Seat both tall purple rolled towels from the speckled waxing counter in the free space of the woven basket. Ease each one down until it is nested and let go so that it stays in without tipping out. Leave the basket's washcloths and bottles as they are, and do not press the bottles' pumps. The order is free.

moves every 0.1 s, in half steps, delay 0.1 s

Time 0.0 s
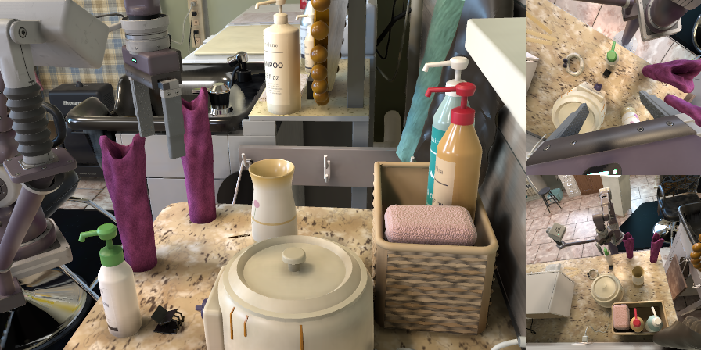C524 R457580455500600500446500584110e397517474

hold
R498502502500498498500
R496504506502494496500
R489506511507486491500
R485510517511478487500
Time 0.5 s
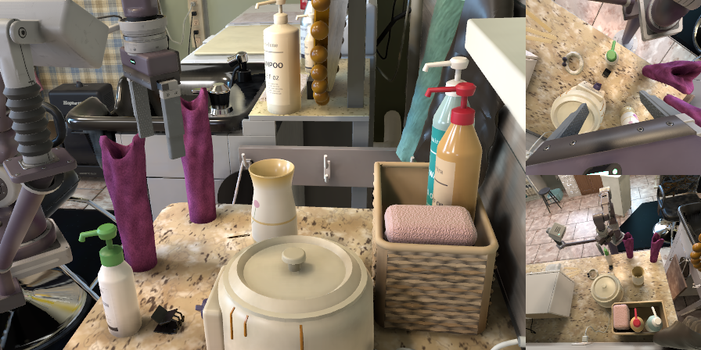C524 R456581456502600501444500583110e396517474

R478514522513472483500
R476516526516468481500
R474514528518466479500
R472514528520466482500
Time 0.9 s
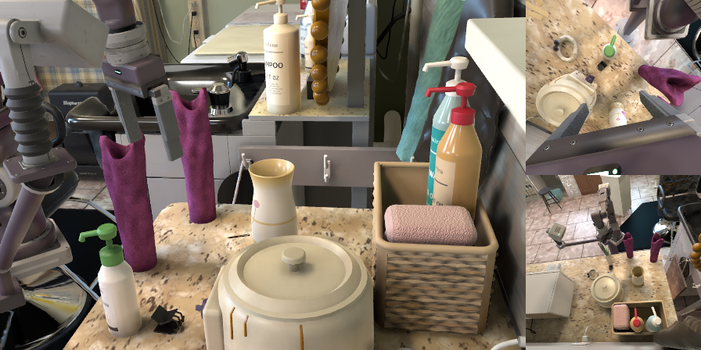C524 R452583460512599511430500571110e387516474

R472514528521466484500
R472514528521466484500
R471514530523466486500
R469514532523466488500
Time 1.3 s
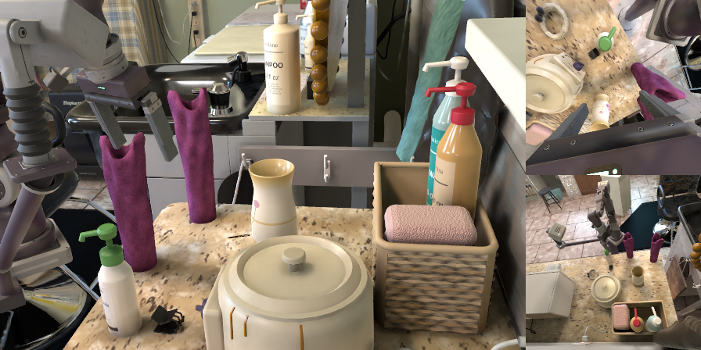C524 R447586465518594528416501554110e380515474

R469514530525466490500
R467514529525466490500
R467514529525466490500
R467514529525466492500
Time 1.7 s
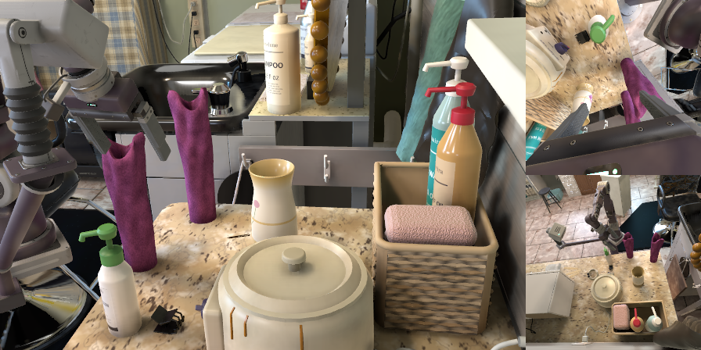C524 R441589471517587546406500534110e380515474

R465514529527464494500
R465514529526464496500
R466512527526466496500
R468510523524470498500
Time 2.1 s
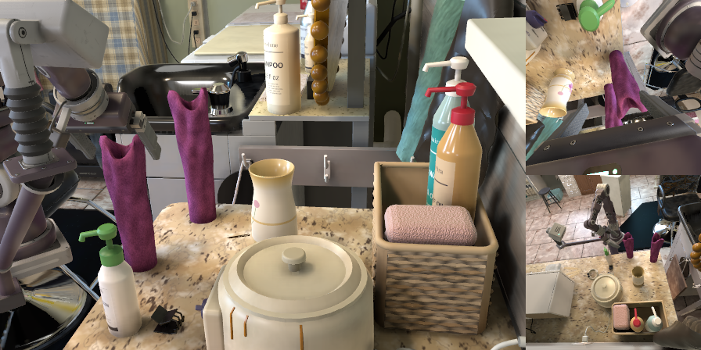C524 R434591476508577563401500512110e386516472

R472508520520476500500
R481506514514482501500
R489504509508488501500
R494502503
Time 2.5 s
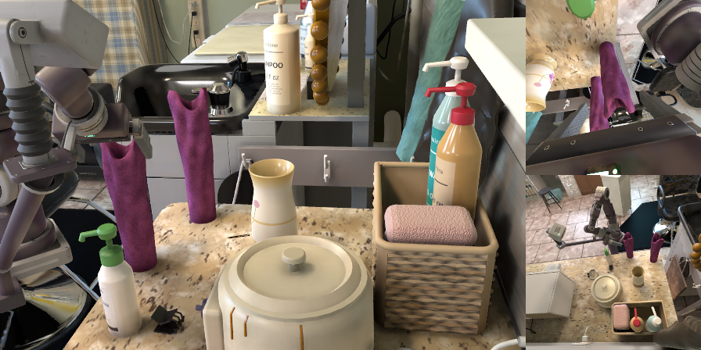C524 R430593480499569572400500498110e393517470

hold
hold
hold
R499512512
R500526528
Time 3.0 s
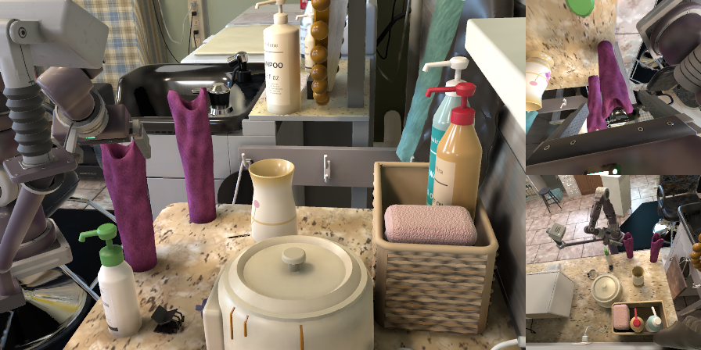C524 R429593480497568573400500495110e394517469

R500548550
R498564566
R498572576
R496568570
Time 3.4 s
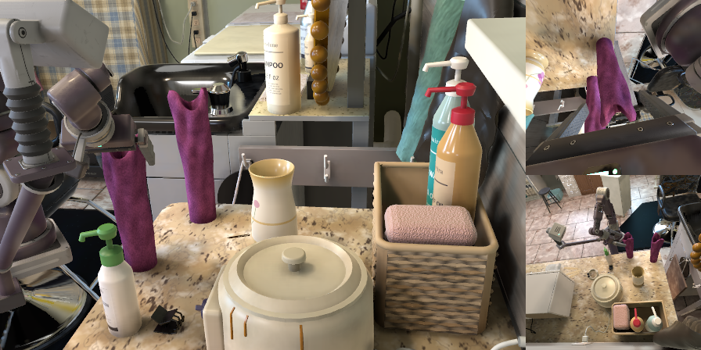C524 R429601488497568573400500495110e395517471

R497552554
R499538538498500500460
R500520520498500500460
R499510510500500500460
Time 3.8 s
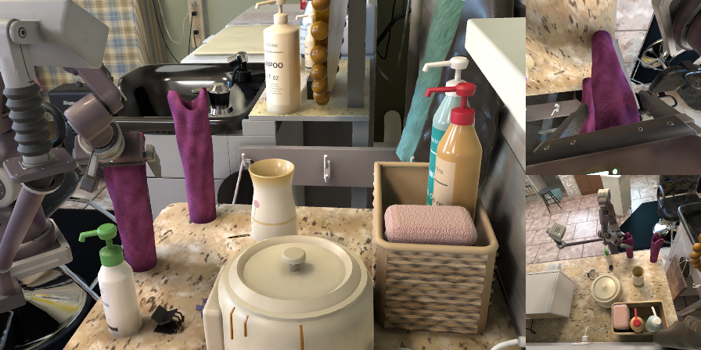C524 R428611499496568573400500495110e399518472

hold
R500500500500500500460
R500500500500500500465
hold
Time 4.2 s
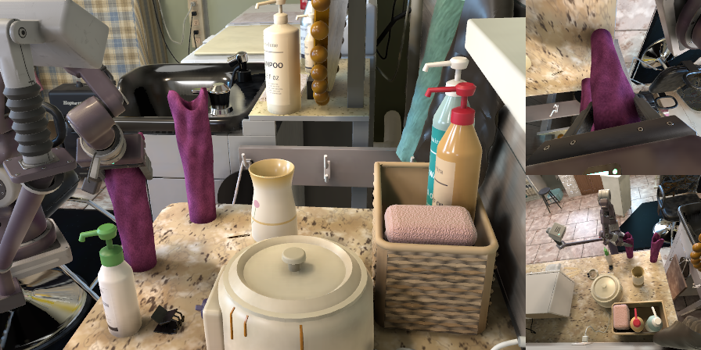C524 R428613501496568573400500495072e400518472

hold
hold
hold
hold
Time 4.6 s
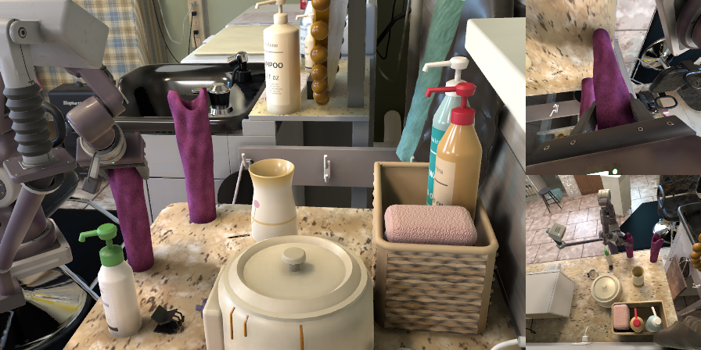C524 R428613501496568573400500495056e400518472

hold
hold
R502488498498504500500
R504472498498510500500
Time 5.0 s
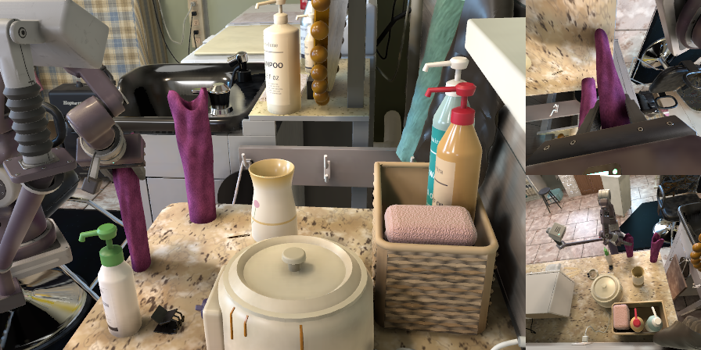C524 R428613501496568573400500495044e400518472

R506446499496518500494
R510424499496526500500
R520404496496534500500
R531390493498540500500
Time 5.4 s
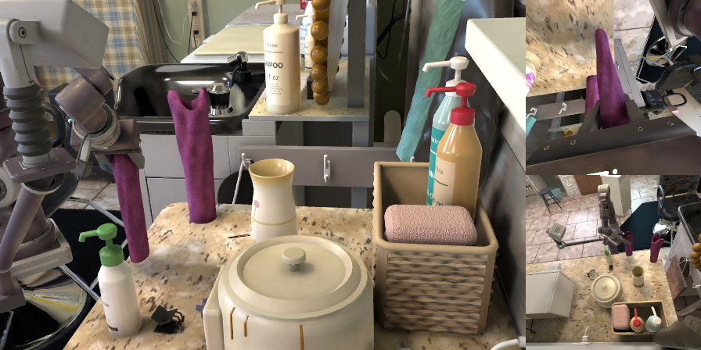C524 R429604500504570571400500506043e386516474

R541384489500542500500
R551386488502542498500
R564394483504542498500
R576398480504544496500
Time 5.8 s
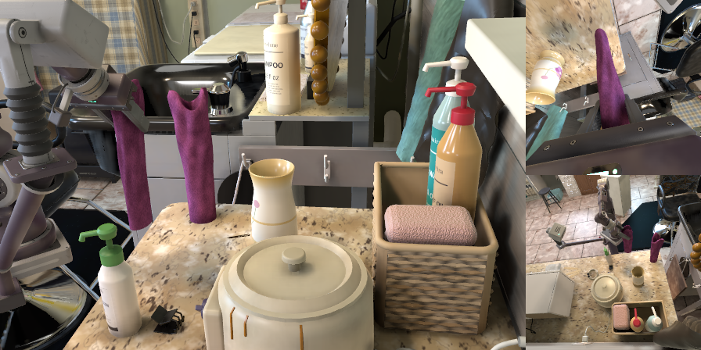C524 R436584498521572566405500531042e367516475

R586408477506544497500
R596416476506544495500
R605428473506544495500
R611438471507542493500
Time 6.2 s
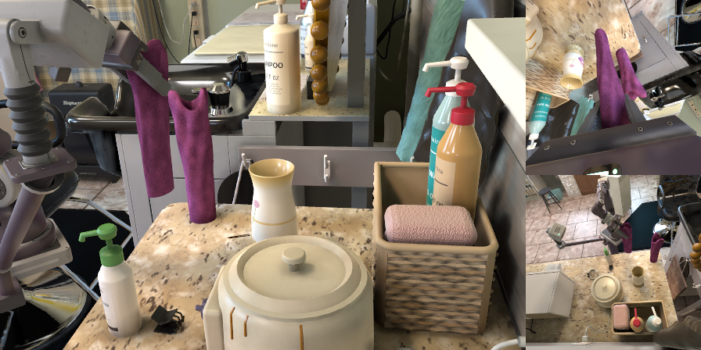C524 R451566494540570559417500556042e367516476

R617448470507544493500
R621456470507544491500
R623466470507544491500
R623474470507542489500
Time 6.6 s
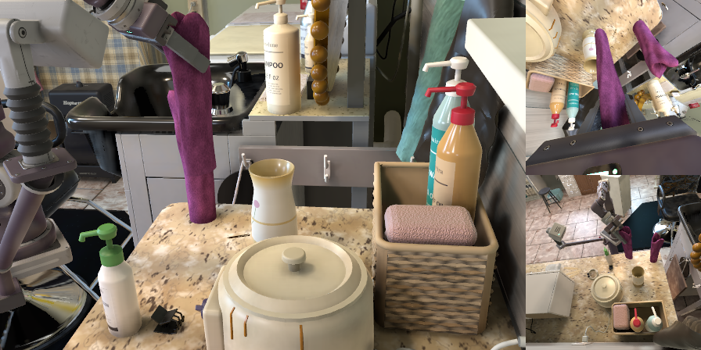C524 R472556489557566548436500577042e375515476

R625482470507542489500
R627488471505542488500
R627496473503542488500
R627502473503544488500
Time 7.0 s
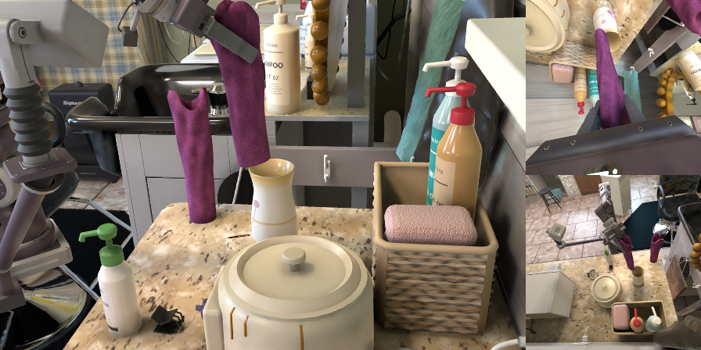C524 R495552484572561534458500591042e387516475

R626510477503544486500
R626514479503542486500
R624520484501542488500
R621526488499542488500
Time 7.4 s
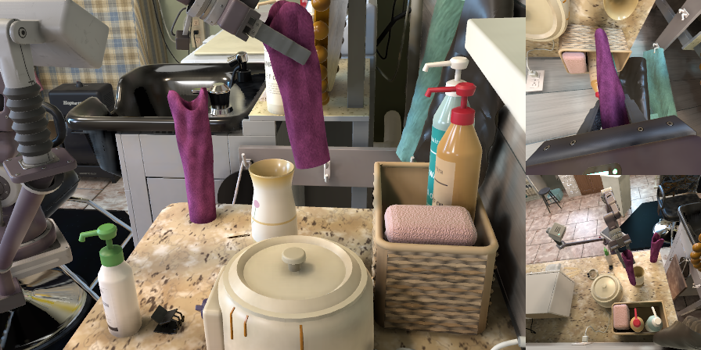C524 R518553480583555513484500599042e401518477

R613530493499540488500
R602532499499536490500
R574526502499526492500
R550520504496518496500
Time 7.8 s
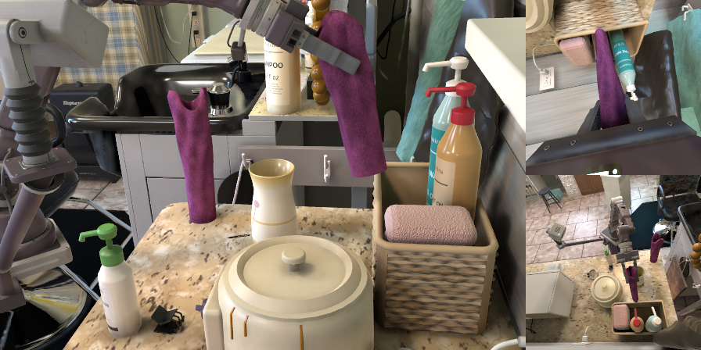C524 R539558478587549492510499600042e419527489

R528512502496510496500
R514508501
hold
R502502500
